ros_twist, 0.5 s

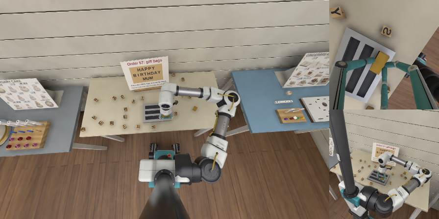R 388 -9 60, -1 -1 -100, -100 -5 1, 19, tips 0 -34 201, 6 4 200, -6 4 200. Base. Camera 118 -4 918, 36 1 -93, 1 -100 0

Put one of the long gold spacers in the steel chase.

twist: {linear: {x: -0.001, y: 0.002, z: 0.000}, angular: {x: 0.00, y: 0.00, z: 0.01}}
gripper: {position: 0.004}
thumb: {thumb_x: 0.000, thumb_y: 0.000, thumb_z: 0.000}
index: {index_x: 0.000, index_y: 0.000, index_z: 0.000}
middle: {middle_x: 0.000, middle_y: 0.000, middle_z: 0.000}
cmd_vel: {linear: {x: 0.000, y: 0.000}, angular: {z: 0.000}}
